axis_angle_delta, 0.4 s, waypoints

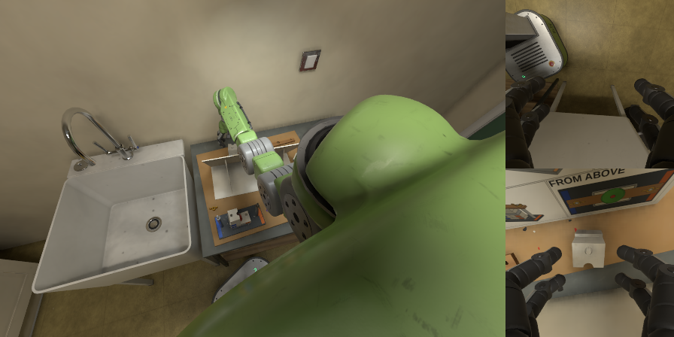R 609 -391 123, 0 0 -100, 61 79 0, 62, tips 18 -39 146, 18 39 146, -18 39 146, -18 -39 146. L 144 434 163, 0 0 -100, 42 91 0, 101, tips 18 58 147, 18 -58 147, -18 -58 147, -18 59 147. Base. Camera 84 -48 842, 39 -37 -84, -68 -73 0

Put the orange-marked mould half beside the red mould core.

right position: -0.3 0.0 -8.2; rotation: 0.03 -0.23 -0.97 2.3; gripper: 6.2; thumb: 0.0 0.0 0.0; index: 0.0 0.1 0.0; middle: 0.0 0.1 0.0; ring: 0.0 -0.1 0.0
left position: 0.0 0.0 0.0; gripper: 10.1; thumb: 0.0 0.0 0.0; index: 0.0 0.0 0.0; middle: 0.0 0.0 0.0; ring: 0.0 0.0 0.0
base: 0.0 0.0 0.0
